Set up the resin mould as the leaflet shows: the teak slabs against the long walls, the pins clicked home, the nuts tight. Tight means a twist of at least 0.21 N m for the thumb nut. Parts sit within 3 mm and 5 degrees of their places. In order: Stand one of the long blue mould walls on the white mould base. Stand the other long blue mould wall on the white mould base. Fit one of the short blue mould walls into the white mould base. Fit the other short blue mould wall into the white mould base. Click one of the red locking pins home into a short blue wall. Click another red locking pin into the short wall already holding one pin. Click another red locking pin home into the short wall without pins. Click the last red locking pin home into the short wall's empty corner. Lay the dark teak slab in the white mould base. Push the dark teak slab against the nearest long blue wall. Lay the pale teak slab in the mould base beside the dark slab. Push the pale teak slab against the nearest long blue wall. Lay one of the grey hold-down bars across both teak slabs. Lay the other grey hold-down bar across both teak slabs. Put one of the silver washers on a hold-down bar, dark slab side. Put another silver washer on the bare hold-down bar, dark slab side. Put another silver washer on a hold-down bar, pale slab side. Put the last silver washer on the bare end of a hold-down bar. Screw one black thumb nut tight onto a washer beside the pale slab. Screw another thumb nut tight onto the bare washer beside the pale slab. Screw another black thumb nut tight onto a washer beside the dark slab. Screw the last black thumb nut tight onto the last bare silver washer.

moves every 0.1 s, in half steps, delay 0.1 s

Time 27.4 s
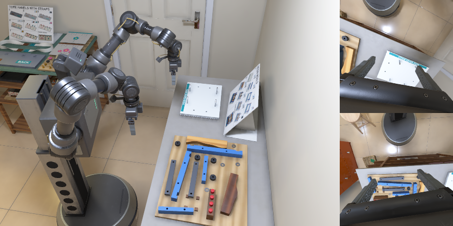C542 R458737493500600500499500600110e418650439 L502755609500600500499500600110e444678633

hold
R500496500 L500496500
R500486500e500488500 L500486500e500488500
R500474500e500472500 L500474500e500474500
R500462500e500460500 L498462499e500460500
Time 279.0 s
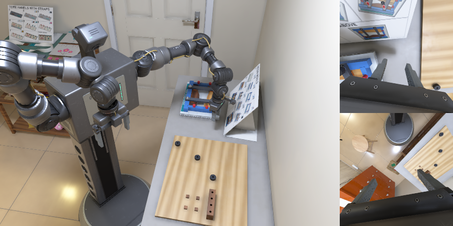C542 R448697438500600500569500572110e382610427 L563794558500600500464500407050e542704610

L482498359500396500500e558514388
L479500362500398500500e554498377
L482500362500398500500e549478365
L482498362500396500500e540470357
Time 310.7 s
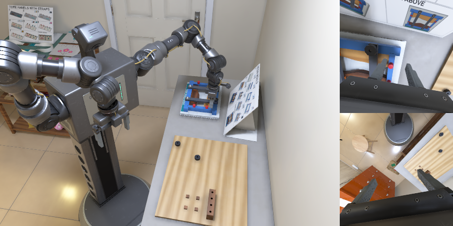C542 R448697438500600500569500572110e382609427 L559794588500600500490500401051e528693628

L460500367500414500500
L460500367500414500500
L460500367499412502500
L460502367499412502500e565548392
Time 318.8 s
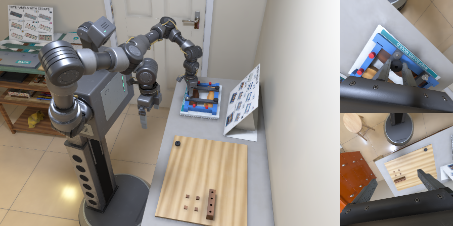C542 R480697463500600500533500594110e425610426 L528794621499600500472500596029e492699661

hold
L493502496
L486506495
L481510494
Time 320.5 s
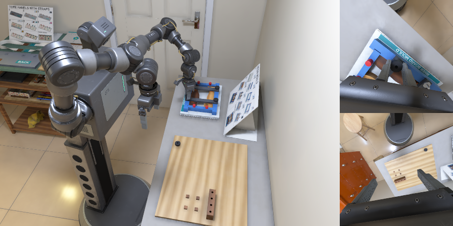C542 R480697463500600500533500594110e425610426 L525800620500600500478500597029e492701661

L500502497500576500500
L498502499500604500500
L498502499500618500500e504496498
L500502500500622500500
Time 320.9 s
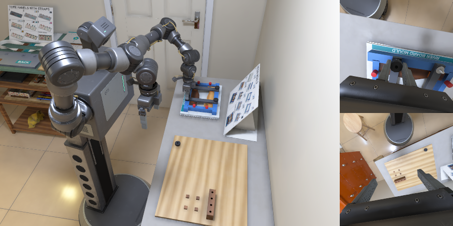C542 R480697463500600500533500594110e425610426 L525800620500600500543500590029e492700661

L500502500500624500500
L500502500500624500500
L501502498500622500500
L501502498501622498500
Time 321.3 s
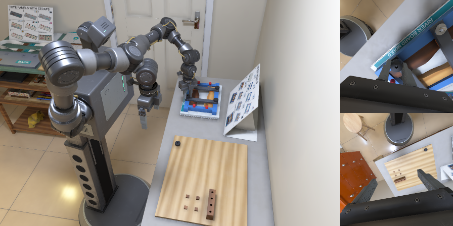C542 R480697463500600500533500594110e425610426 L525800620500600500597500524029e492700661

L501502498501622498500
L501502498500622500500e506494500
L501502498500622500500
L501502498500624500500
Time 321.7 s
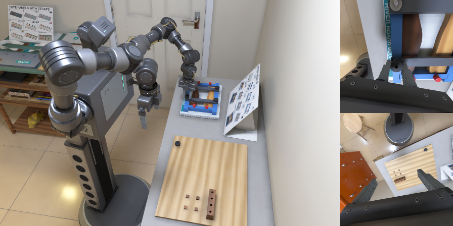C542 R480697463500600500533500594110e425610426 L525800620500600500580500441029e492700661

L501502498500622500500
L501502498500622500500
L501502498500624500500
L501502498500620500500
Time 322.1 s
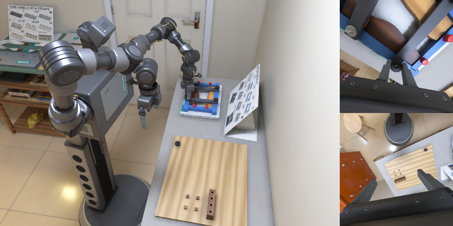C542 R480697463500600500533500594110e425610426 L525800620500600500505500400029e492700661

L501502498500622500500
L501500498500622500500e507494498
L501500498500622500500
L500500497500622500500
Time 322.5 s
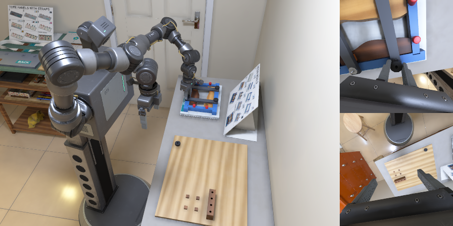C542 R480697463500600500533500594110e425610426 L525800620500600500426500432029e493699661

L500500497500622500500
L500500497500618500500
L500500497498604499500
L500500497498582499500
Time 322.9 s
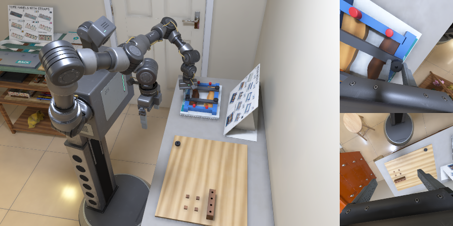C542 R480697463500600500533500594110e425610426 L525800620500600500400500508029e492700661

L500500497500548500500
L500500497500518500511
hold
hold
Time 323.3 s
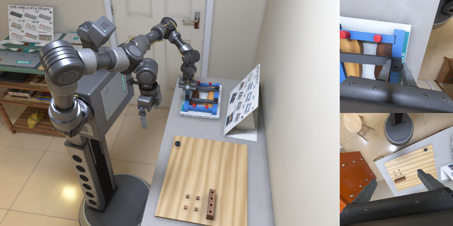C542 R480697463500600500533500594110e425610426 L525800620500600500404500530031e492700661

hold
L500500500500492500500
L500500500500460500500
L500500500500424500500
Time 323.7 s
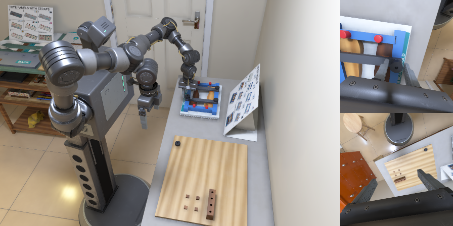C542 R480697463500600500533500594110e425610426 L525800620500600500402500519040e493700661

L500500500500396500500e502498501
L500500500500384500500
L500498500500380500500
L499500502500378500500
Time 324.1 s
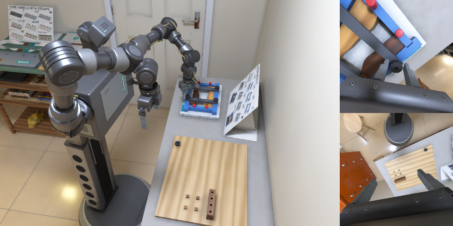C542 R480697463500600500533500594110e425610426 L525800620500600500418500443040e493700661

L500500500500378500500
L500500500500378500500e503498500
L500500500500378500500
L500500500501378498500
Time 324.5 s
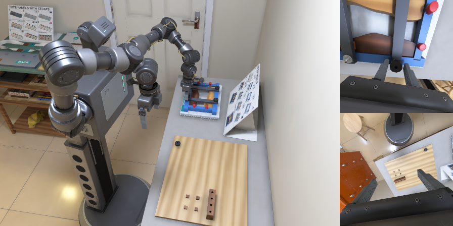C542 R480697463500600500533500594110e425610426 L525800620500600500492500400040e492700661

L498500499500380500500
L498498499500378500500
L500498500500378500500
L500500500500380500500e503498500
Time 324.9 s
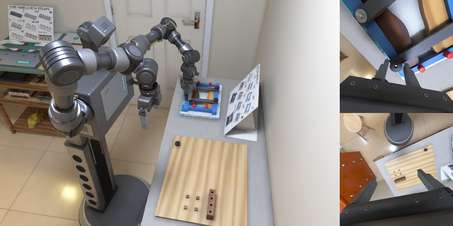C542 R480697463500600500533500594110e425610426 L525800620500600500572500430040e492701661

L500500500500378500500
L501500498500378500500
L500500500500378500500
L500500500500378500500
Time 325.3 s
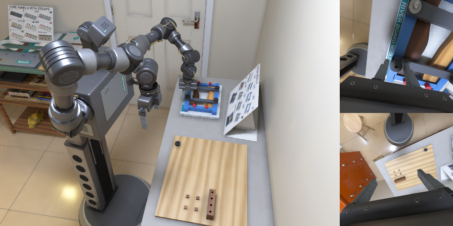C542 R480697463500600500533500594110e425610426 L525800620500600500599500511040e492701661

L500500500500378500500e503498500
L500500500500378500500
L500498500500382500500
L497500500500394500478
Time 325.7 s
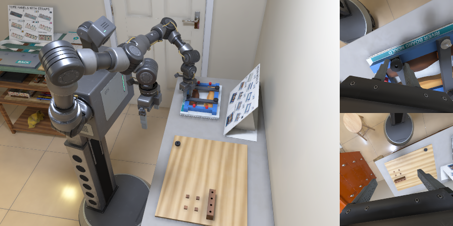C542 R480697463500600500533500594110e425610426 L525800620500600500556500583040e492701661

L498500499500434500500
L500500500500474500500
hold
hold
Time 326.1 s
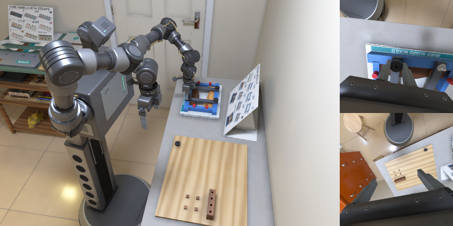C542 R480697463500600500533500594110e425610426 L525800620500600500529499596029e492701661

hold
L498500499499508502500
L498500499499540502500
L498500499500576500500
L498500499500602500500e503496500
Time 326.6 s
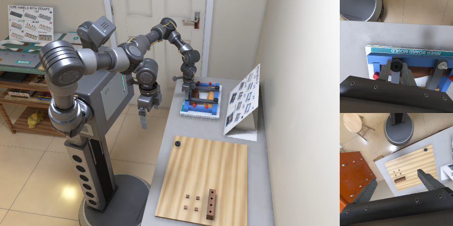C542 R480697463500600500533500594110e425610426 L525800620500600500546499589029e492701661

L498500499499616502500
L498500499500622500500
L500500500500622500500
L500500500500620500500
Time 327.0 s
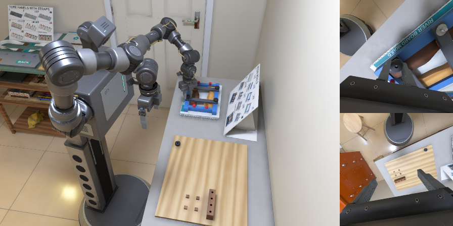C542 R480697463500600500533500594110e425610426 L525800620501600500597500525029e492700661

L500498500500622500500
L500498500502622501500e506494500
L500498500500620500500
L501498498500620500500
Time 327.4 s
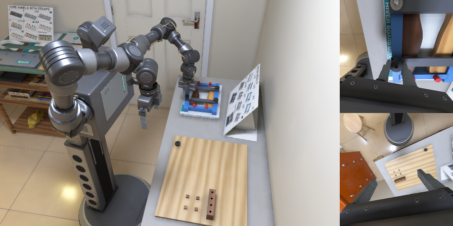C542 R480697463500600500533500594110e425610426 L525800620500600500581500442029e492700661

L501498498500622500500
L501498498500622500500
L501498498501622498500
L501498498501622498500
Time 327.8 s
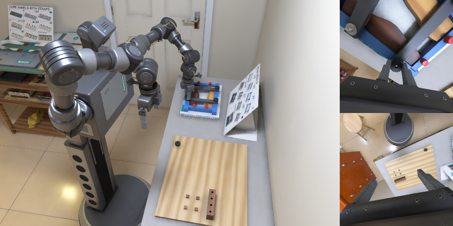C542 R480697463500600500533500594110e425610426 L525800620500600500507500400029e492700661

L501498498500622500500e507494498
L501498498500622500500
L501498498500622500500
L501498498500620500500
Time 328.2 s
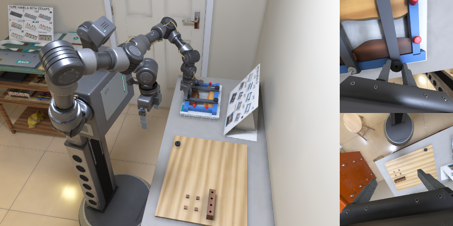C542 R480697463500600500533500594110e425610426 L525801620500600500428500431029e493700661

L500498497500620500500
L500498497500618500500
L500498497500608500500
L500498497500568500500
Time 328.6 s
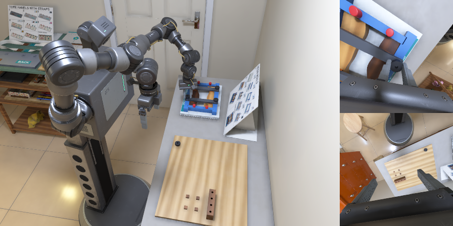C542 R480697463500600500533500594110e425610426 L525801620500600500400500509029e492700661

hold
hold
hold
L500498497500500500511
hold
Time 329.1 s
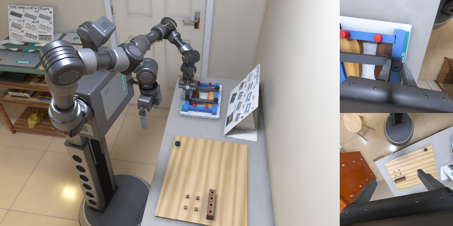C542 R480697463500600500533500594110e425610426 L525801620500600500404500529029e492700661

hold
hold
L500500500500478500500
L499500502500440500500
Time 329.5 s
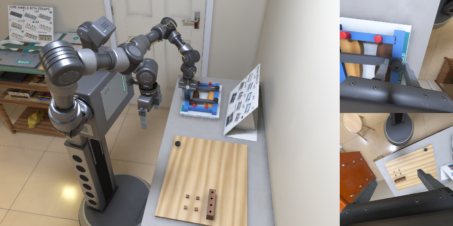C542 R480697463500600500533500594110e425610426 L525800620500600500404500528040e492700661

L499500502500408500500e503496500
L500500500500390500500
L501498498498382499500
L498500499500380500500
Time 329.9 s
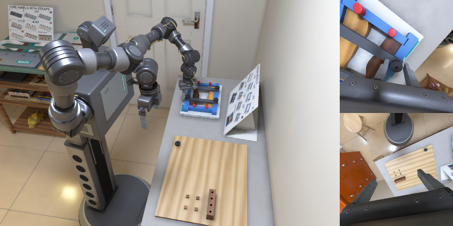C542 R480697463500600500533500594110e425610426 L525800620500600500407500462040e492700661

L497500500500378500500
L500500500500378500500
L500500500500376500500
L501498498500378500500e502496501
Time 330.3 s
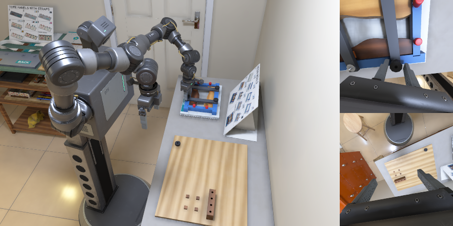C542 R480697463500600500533500594110e425610426 L525800620500600500471500404040e492700661

L500500500500380500500
L500500500500378500500
L499500502500380500500
L500498500500380500500
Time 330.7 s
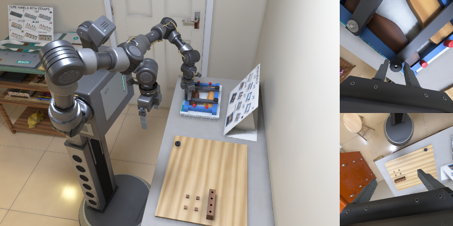C542 R480697463500600500533500594110e425610426 L525800620500600500555500416040e492700661

L500500500500378500500
L498500499500378500500e504496498
L500500500500378500500
L501498498500380500500
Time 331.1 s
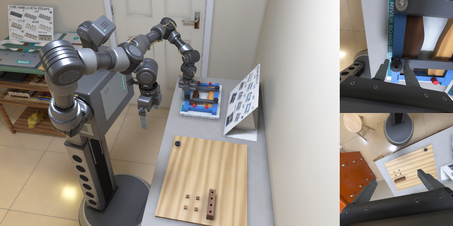C542 R480697463500600500533500594110e425609426 L525800620500600500599500489040e492700661

L498500499500378500500
L500500500500378500500
L499500502500378500500
L500500500500378500500
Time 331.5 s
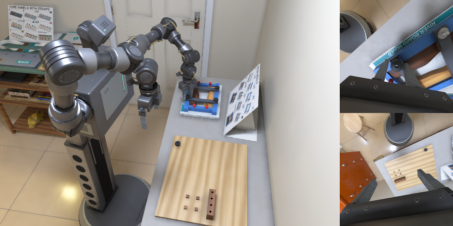C542 R480697463500600500533500594110e426609426 L525800620500600500572500569040e492701661

L498500499500378500500
L500500500500378500500
Re500502500 L500498500500386500500e503494500
L500498500500400500500
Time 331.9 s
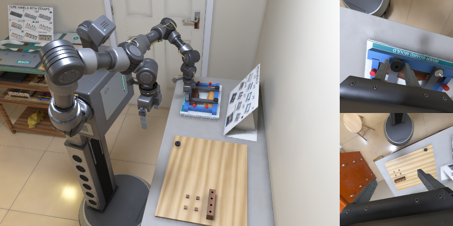C542 R480697463500600500533500594110e425609426 L525800620500600501493499600040e492701661

L501498498498428499478
L498500499500466500500
hold
hold
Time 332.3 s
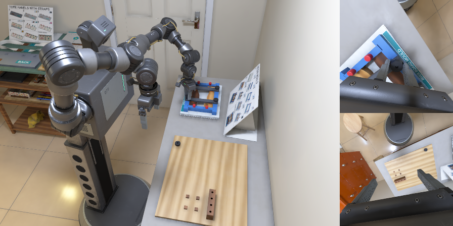C542 R480697463500600500533500594110e425609426 L525800620500600501453499588029e492700661

hold
hold
L500500497497522500500
L500500497499558502500
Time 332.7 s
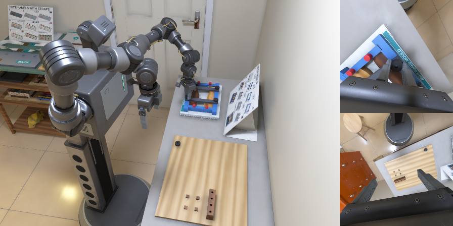C542 R480697463500600500533500594110e425609426 L525800620500600501458500591029e492700661

L500500497500592500500
L500500497500612500500
L500500497500620500500
L500500497500622500500
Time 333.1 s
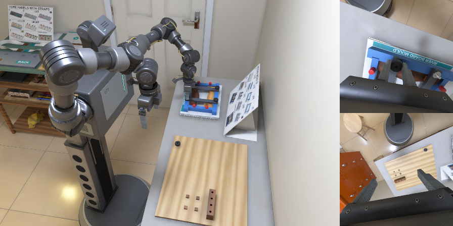C542 R480697463500600500533500594110e425609426 L525800620500600500529500596029e492701661

L498500499500624500500
L498500499500624500500e503496500
L500500497500622500500
L501500498500622500500
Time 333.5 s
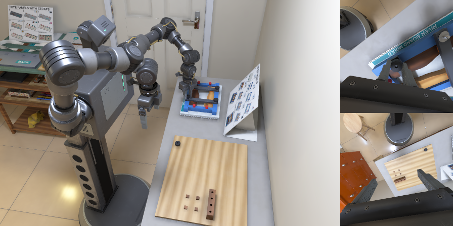C542 R480697463500600500533500594110e425610426 L525800620500600500593500537029e492700661

L501500498500622500500
L501500498500622500500
L501500498502620501500
L501500498500622500500
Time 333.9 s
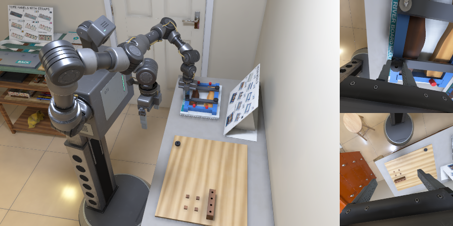C542 R480697463500600500533500594110e425610426 L525800620500600500588500453029e492700661

Re500502500 L501500498500622500500e504494498
L501500498500622500500
L501500498500624500500
L501500498500622500500
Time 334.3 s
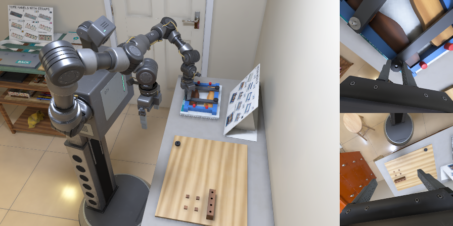C542 R480697463500600500533500594110e425610425 L525800620500600500519500402029e492700661

L501500498500622500500
L501498498500622500500
L501498498500620500500
L501498498500622500500
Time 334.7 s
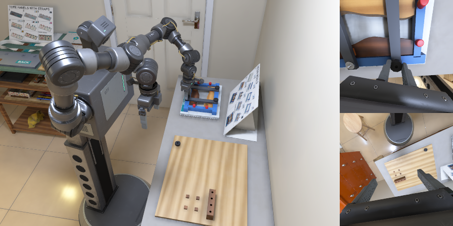C542 R480697463500600500533500594110e425610425 L525800620500600500437500422029e492700661

L501498498500622500500e502494501
L501498498500622500500
L500498497500614500500
L500498497500600500500
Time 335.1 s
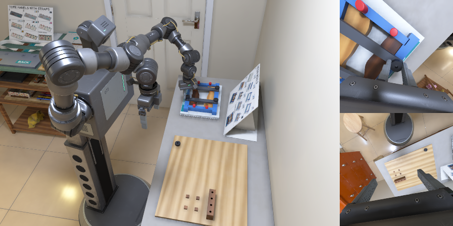C542 R480697463500600500533500594110e426610425 L525800620500600500400500497029e493700661

L500498497500572500500
L500498497500534500500
hold
hold
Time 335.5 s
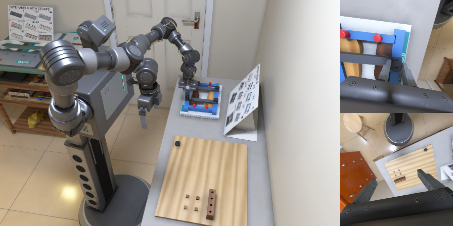C542 R480697463500600500533500594110e426610425 L525800620500600500404500529029e492700661

L500498497500500500511
hold
hold
hold
L500500500500492500500
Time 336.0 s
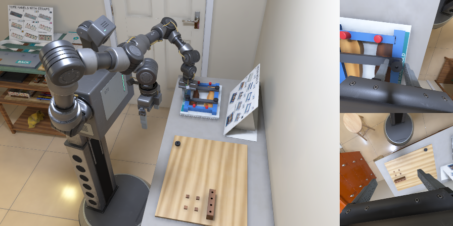C542 R480697463500600500533500594110e425610425 L525800620500600500404500530040e493700661

L499500502500460500500
L499500502500424500500
L500500500500398500500
Re500502500 L500500500500384500500e500496500
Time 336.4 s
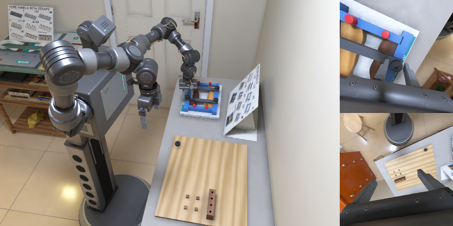C542 R480697463500600500533500594110e425610425 L525800620500600500402500482040e492700661

L500500500500380500500
L500498500500380500500
L497500500500380500500
L500500500500378500500
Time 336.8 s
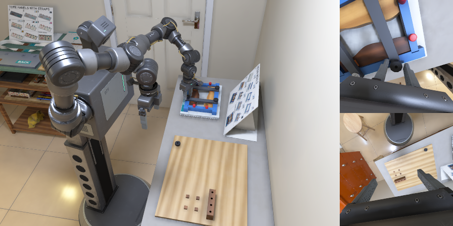C542 R480697463500600500533500594110e425610425 L525800620500600500450500413040e492700661

L500500500500378500500
L500500500500376500500e502496501
L500500500500378500500
L501498498501378498500
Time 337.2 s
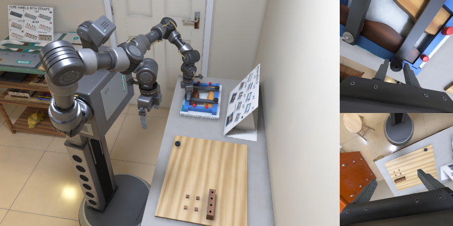C542 R480697463500600500533500594110e426610425 L525800620500600500535500406040e492700661

L497500500500378500500
L500500500500380500500
L500500500500378500500
L501500498500378500500
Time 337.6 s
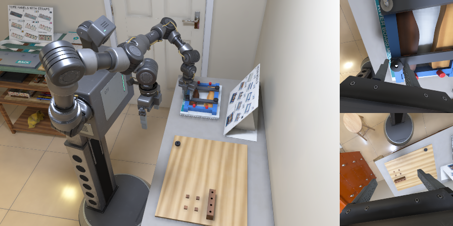C542 R480697463500600500533500594110e426610425 L525800620500600500595500468040e492700661

L498500499500380500500
Re500502500 L500498500500378500500e503494500
L500498500500378500500
L501498498500380500500
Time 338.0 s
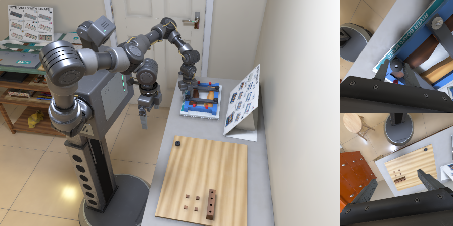C542 R480697463500600500533500594110e426610425 L525800620501600500585499553040e492700661

L497502500499384502500
L500500500500394500478
L500500500500432500500
hold
